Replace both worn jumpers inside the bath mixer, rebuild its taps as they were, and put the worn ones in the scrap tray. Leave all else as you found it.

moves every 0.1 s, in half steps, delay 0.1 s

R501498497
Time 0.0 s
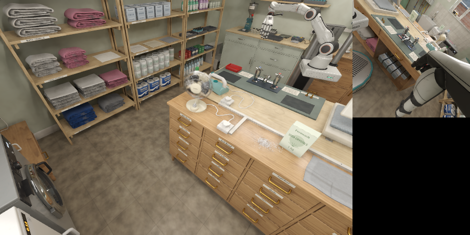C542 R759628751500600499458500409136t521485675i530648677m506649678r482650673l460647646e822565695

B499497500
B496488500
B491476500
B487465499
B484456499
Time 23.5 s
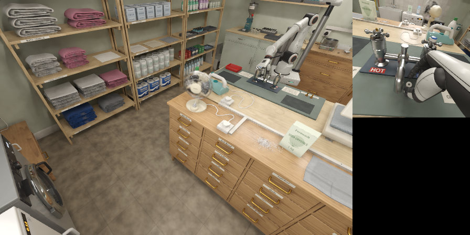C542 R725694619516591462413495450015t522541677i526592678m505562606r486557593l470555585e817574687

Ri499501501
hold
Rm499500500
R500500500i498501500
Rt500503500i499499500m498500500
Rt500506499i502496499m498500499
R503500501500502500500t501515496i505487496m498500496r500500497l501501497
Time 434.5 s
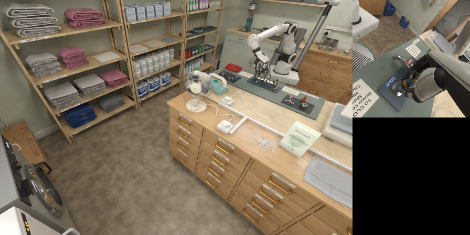C542 R699672612500600500586500448029t521541677i534591678m509591677r486557594l470556584e761589667

Rt500499500i499500500m500496500
R503498501501504502500t501506498i499498499m500499499
R501498502501508502500t501516496i499495498m500497498r500501496l501500497
R501498502500514500500t502522494i499491497m500494497r500500496l501501496
R503498501500528500500t502516496i499492498m500494498r500500496
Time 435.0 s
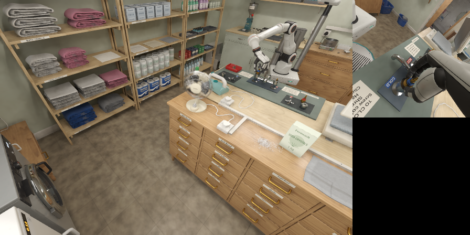C542 R699672612500600500583501444025t521543676i534590678m509590677r486558592l470556583e762588667

R503498501498546501500r500500496l501501496
R504498500498566501500t503517495i498491497m499493497r500500496
R504498500498584501500t503520494i498490497m499492497r500500496l500501497
R504498500499590503500t503521494r500501496l500501497
R504498500497590503500t503522494r499501496l500501497
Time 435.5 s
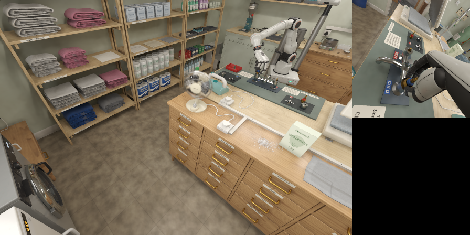C542 R699672612501600501538501408024t521543676i534589678m509589677r486557586l470557577e773581674

R504498500497586503500m500492497r499501496l500501497
R504498500497580503500r499501496l500501497
R504498498497574503500
R502498499500568504500
R502498499500560504500t504521494r500502499
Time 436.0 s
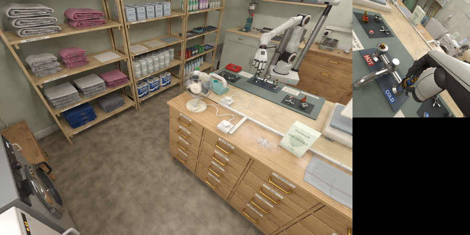C542 R700672613501600500464501407024t520544676i534589678m509589677r486559580l469559573e795574682

R502498499499552503500
R502498499501546502500
R502498499501540502500
R502498499501538502500
R502498499501536502500
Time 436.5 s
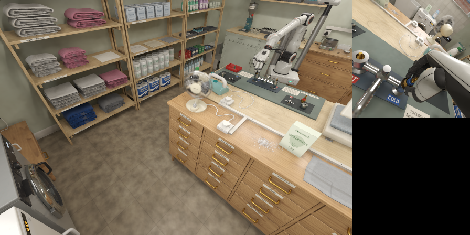C542 R700672613501600500426501433024t520544676i534589678m509589677r486560580l469559573e805573686

R501498497501534502500
R501498497501534502500
R502498499501536502500
R501498497501540502500
R501498497503546501500
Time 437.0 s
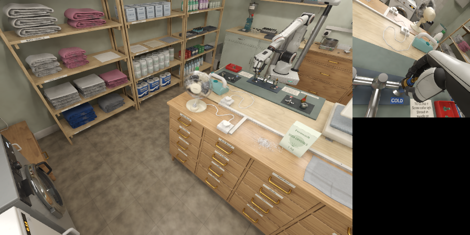C542 R700672612501600499407500462024t520544676i534589678m509589677r486560580l469559573e807573688

R501498497502552499500t506521494i498490497r500501499
R499498498502562499500
R499498498503574501500
R499498498503584501500
R499498498503592501500
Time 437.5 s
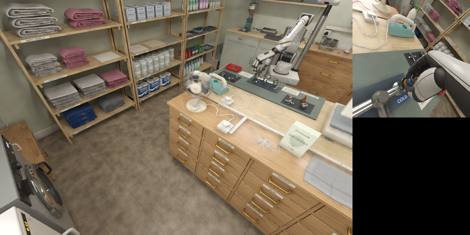C542 R700672612501600499402501520024t521544676i533589678m509589677r486561579l469559573e803573683

R497498499502598499500
R497498499502600499500
R497498499502598499500
R497498499501602497500
R498498501501602497500
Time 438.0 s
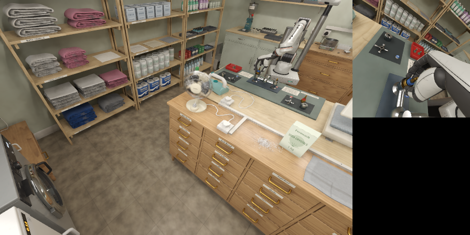C542 R700672612499600499458501591024t521544676i533589678m509589677r486561579l469559573e787579663

R498498501501602497500
R499498503501604497500
R499498503498604496500
R499498503498606496500
R499498503499606498500t502520494i499488497
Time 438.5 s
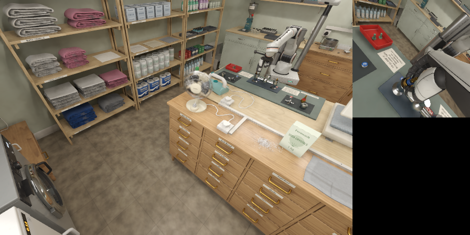C542 R700672612499600500552500585024t522544676i533590678m509589677r486561579l469559573e766593649

R500498504497598499500
R502498504497586499500
R502498504497568499500
R501498502497552499500
R503498501497536499500
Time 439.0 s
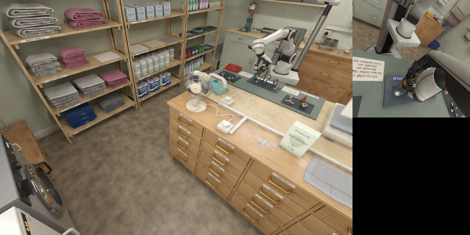C542 R699672612500600501598500522024t520544676i534588678m509589677r486561579l469559573e756598654

hold
Rt505521494i498490497
R503498501498500501500
hold
hold
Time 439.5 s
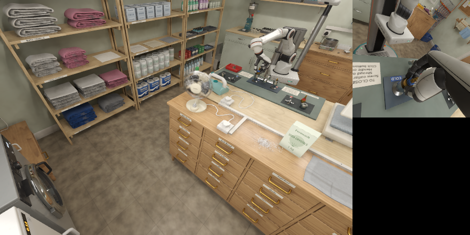C542 R699672612500600500599500511024t521544676i535589678m509589677r486561579l469559573e755597656

Rt502511497i499495498m500496498
R502498504500498500500t499500500i500499500m500499500
R502498504500494500500t500499500i500501500m500501500
R503498503500488500500t500499500i500502500m500502500
R503498501500480500500t500499500i500502500m500502500
R503498501500468500500t500498500i500503500m500503500
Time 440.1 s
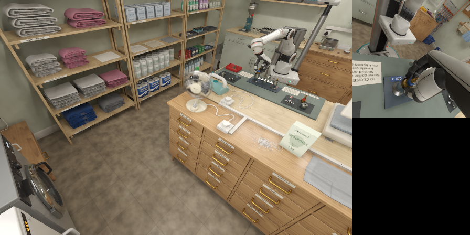C542 R699672612500600500598500518028t521541677i535591678m509591677r486561579l469559573e756598655

R503498501501446502500t500497500i500503500m500503500
R503498501501428502500
R504498498501412502500i500502500m500501500r500499502l500499502
R502498499503400501500i499501500r500496505l500498505
R503496501503396501500r500497508l500498504
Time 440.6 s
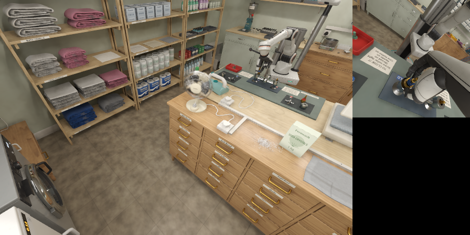C542 R699672612500600498568501573035t521538677i535594678m509594677r486560581l469558574e760597650

R503496501503396501500r500499505l501498507
R503496501503394501500m500501501r500500503l501499506
R503496501501394502500r500500503l501499506
R503496501502396504500l501500503
R504496500500396504500r500500503l501500502
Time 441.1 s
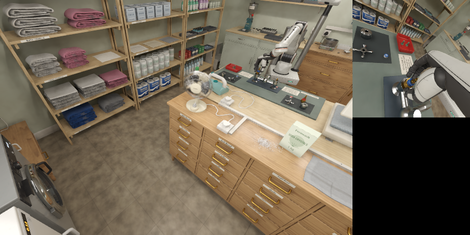C542 R699672612502600500475501597035t521538677i534595678m509595678r486557589l470556583e778585655

R504496498499398503500r500500503
R503496501499402503500r500500503l500500501
R503498501499402503500r500500503
R503498501498404501500
R503496501496412502500
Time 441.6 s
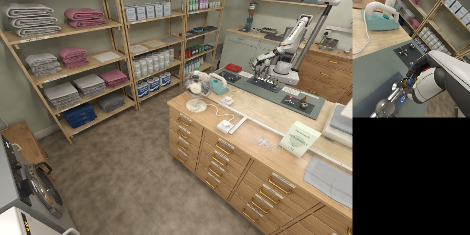C542 R700672612502600502406501535035t521538677i534595678m509595678r486557593l470556585e796575675

R503496501497424503500
R503496503496434502500
R501496502496442502500
R498496501496450502500
R501498502496458502500
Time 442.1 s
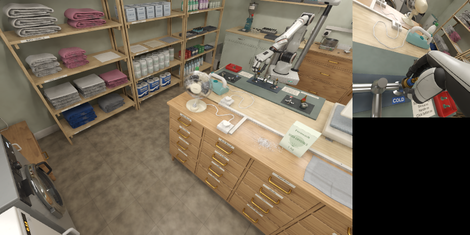C542 R700672612501600502405501469035t521538677i534595678m509595678r486557594l470556585e806573686

R501496502496462502500
R499496503498464501500
R498498501497466499500
R500500500497466499500
R500498500497464499500
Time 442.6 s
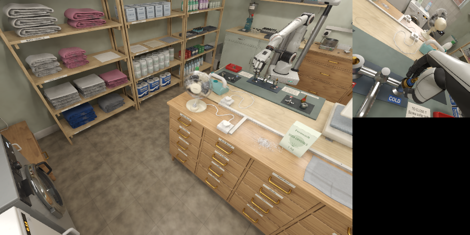C542 R700672612500600502422501438035t521538677i534595678m509595678r486557594l470556585e807573687

R498496501497462499500
R499498503497458499500
R501500502497454499500
R498498501498446501500
R498498501499440498500
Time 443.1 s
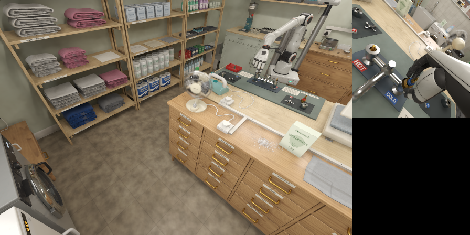C542 R700672613499600501454501411035t521538677i534595678m509595678r486557594l470556585e801573685

R500498500499434498500
R500500500499426498500
R498500501501420497500
R498500501501414497500
R500500500500410496500
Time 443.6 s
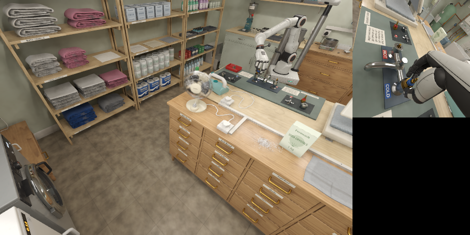C542 R700672612498600500522501402035t521538677i534595678m509595678r486557594l470556585e784577679

R500500500502410495500
R498500501503416497500
R500500500503432497500
R502500499503452497500
R502500499503478497500
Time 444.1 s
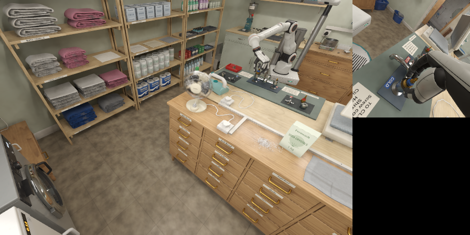C542 R699672612499600499583500444035t521538677i534595678m509595678r486557594l470556585e764587669

R501500502
R502500504502500499500
hold
hold
Rt500505500i500495500m500495500
Rm500494500
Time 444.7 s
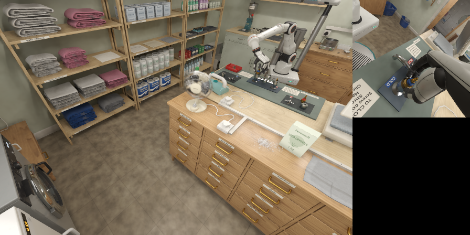C542 R699672612500600500586500449035t521538677i534595678m509595678r486557594l470556585e762589667

R503498501502502499500t500505500i500494500m500494500
Rt500499500i500494500m500494500
R503498501500502500500t501505498i500497499m500497498
R503498501498504501500t502514496i499495498m500494497r500500496l501500497
R501498502498508501500t503523494i498492497m499492496
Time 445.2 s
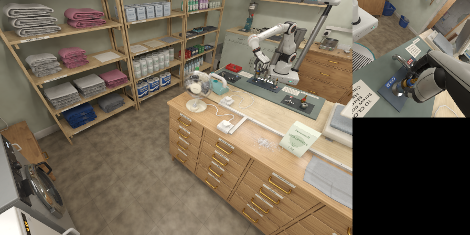C542 R700672612500600500585500447027t521541676i534588678m509589678r486557594l470556585e762589667

R501496502500514500500t503523494i498491497m499490496r500500496l501501496
R503496501500528500500i498490497r500500496l501501496
R503498501500546500500m500489496r499500496
R504498500498568501500t502522494r499500496l500501497
R504496500499584503500m500490496r500501496l500501497
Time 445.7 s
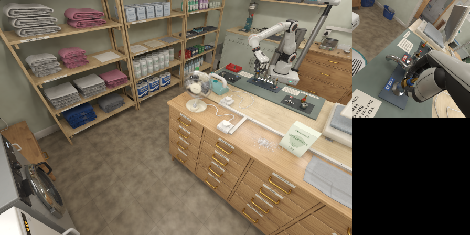C542 R699672612501600501566500425024t522543676i533589678m509588678r486557587l470557579e765586670

R504496500499590503500
R504498500497590503500r500501496l500501497
R504498500497588503500
R504498500497582503500r499501497l500501497
R504498500497574503500
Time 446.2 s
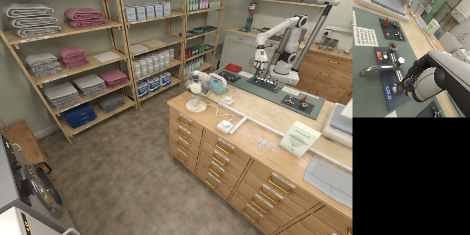C542 R700672612502600501489501401024t521543677i533588678m509588678r486558582l469558574e787576680

R504498500500566504500t502522493r500502498l500501498
R503498501500558504500
R502498499499552503500
R502498499501546502500
R502498499501542502500
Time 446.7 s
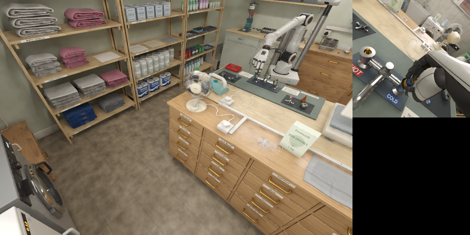C542 R700672612501600500436501423024t521543676i533589678m509589678r486560579l469560572e803573685

R502498499501538502500
R502498499501536502500
R502498499501534502500
R502498499501534502500
R502498499503536501500
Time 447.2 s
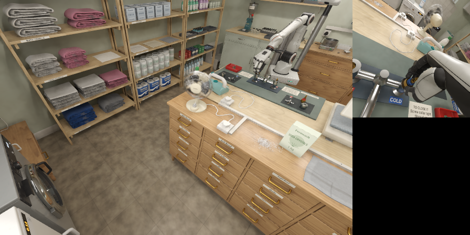C542 R700672612501600499413500450024t521544676i533589678m509589678r486560579l469560572e807573687

R502498499503538501500
R502498499500544500500
R502498499500552500500
R502498499503562501500
R499498498503572501500
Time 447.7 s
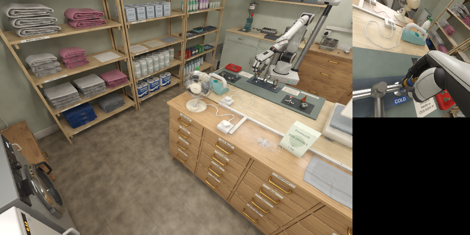C542 R700672612501600499400501491024t521544676i534589678m509589678r486560579l469560572e806573686

R499498498502584499500
R499498498502592499500
R499496498504596498500
R500496500504598498500
R498498501502600499500
